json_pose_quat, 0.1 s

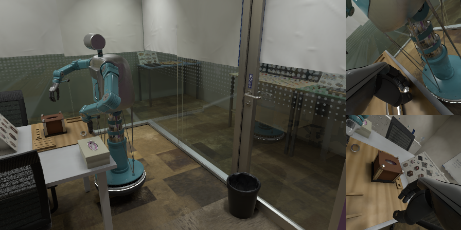R 418 -249 951, 0 0 -100, 70 71 0, 30, tips 15 25 124, 24 69 126, 7 70 125. L 242 178 773, 0 1 -100, 16 99 1, 14, tips 15 -32 124, 24 -60 126, 7 -61 125. Base. Camera 530 2005 1517, -45 -82 -34, -87 49 -2
{"right": {"position": [0.418, -0.249, 0.951], "rotation": [0.001, -0.380, -0.925, 0.001], "gripper": 0.030, "thumb": [0.015, 0.025, 0.124], "index": [0.024, 0.069, 0.126], "middle": [0.007, 0.070, 0.125]}, "left": {"position": [0.242, 0.178, 0.773], "rotation": [0.001, 0.082, 0.997, 0.003], "gripper": 0.014, "thumb": [0.015, -0.032, 0.124], "index": [0.024, -0.060, 0.126], "middle": [0.007, -0.061, 0.125]}, "base": [0.000, 0.000, 0.000]}

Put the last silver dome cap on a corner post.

{"right": {"thumb": [0.015, 0.024, 0.124]}, "left": {"gripper": 0.000, "thumb": [0.015, -0.033, 0.125], "index": [0.024, -0.057, 0.126], "middle": [0.007, -0.056, 0.125]}}
